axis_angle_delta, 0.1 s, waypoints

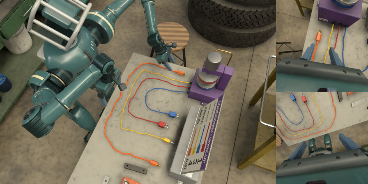R 333 -114 355, 0 0 -100, 0 -100 0, 110. L 444 320 89, 53 6 -85, 10 -99 0, 50. Base. Camera 716 -506 1260, -27 42 -86, 88 47 -4

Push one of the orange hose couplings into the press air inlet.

right position: 0.0 0.0 0.0
left position: 1.0 1.9 -2.6; rotation: 0.76 -0.63 0.18 0.3
base: -0.1 0.0 0.0
